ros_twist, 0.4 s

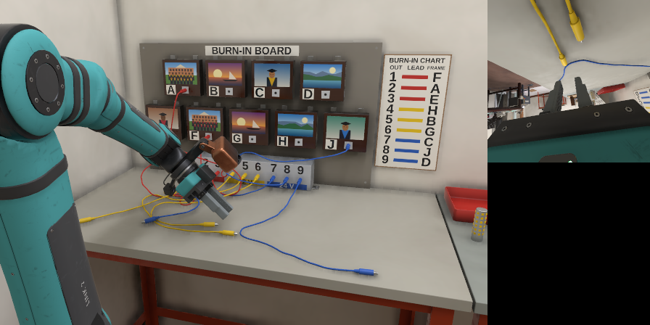R 481 -30 864, 13 -71 -69, 98 17 1, 24. Camera -325 -465 1277, 86 41 -30, 43 -90 -1

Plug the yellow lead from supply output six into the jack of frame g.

twist: {linear: {x: -0.001, y: 0.000, z: -0.028}, angular: {x: -0.10, y: -0.01, z: 0.00}}
gripper: {position: 0.024}
